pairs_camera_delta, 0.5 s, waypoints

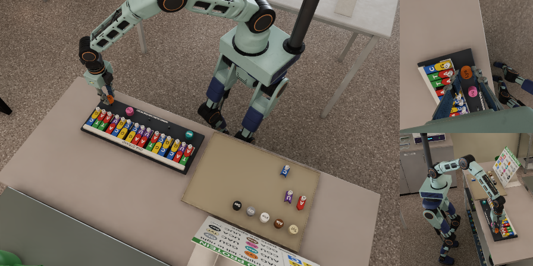R -385 -153 1342, -1 48 88, 41 -80 44, 31. Base. Camera 1188, 2 -49 -87

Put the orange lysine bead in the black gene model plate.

position x=-1 y=+6 z=+10 rotation rx=+0.0 ry=-0.3 rz=+0.2 grip=-9 | base forward=+0 left=+0 turn_left=+0.0
